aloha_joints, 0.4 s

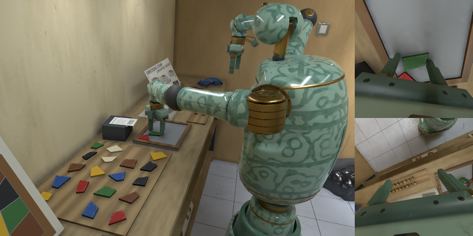R joints 29 135 -3 129 164 -94 53, 307 -363 311, 0 0 -100, 0 100 0, 110. L joints 93 -13 -103 39 122 -93 155, 575 -57 30, 0 0 -100, -97 26 0, 64. Torso joints 279. Base. Camera 31 909 585, 38 -83 -40, -90 -43 4
[1.625, -0.219, -1.791, 0.681, 2.132, -1.626, 2.704, 0.58, 0.503, 2.354, -0.057, 2.246, 2.859, -1.646, 0.927, 1.00, 0.279, 0.000, 0.000, 0.000]

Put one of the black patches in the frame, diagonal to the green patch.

[1.699, -0.122, -1.794, 0.869, 2.169, -1.648, 2.648, 0.58, 0.505, 2.356, -0.056, 2.245, 2.863, -1.648, 0.927, 1.00, 0.278, 0.000, 0.000, 0.000]
